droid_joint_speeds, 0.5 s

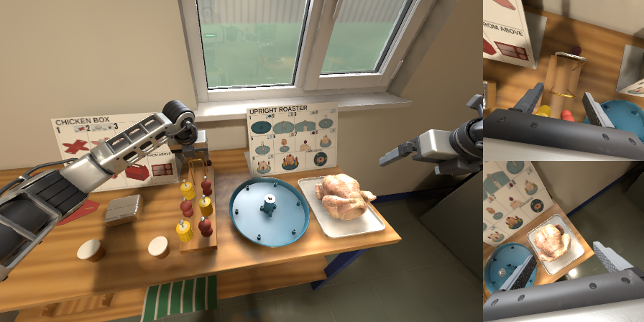R joints 45 73 -32 117 -115 86 42, 465 -371 283, 49 -7 -87, -14 -99 0, 110. L joints 58 35 -54 87 -133 92 53, 565 227 168, 32 9 -94, 26 -97 0, 76. Torso joints 476. Base. Head 6 41. Camera 124 9 557, 75 8 -66, 11 -99 0

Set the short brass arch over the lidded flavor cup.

[0.00, 0.00, 0.00, 0.00, 0.00, 0.00, 0.00, 0.00, -0.10, -0.02, -0.05, -0.10, -0.06, -0.16, -0.01, 0.31, 0.000, 0.000, 0.000, 0.000, 0.00, 0.00]
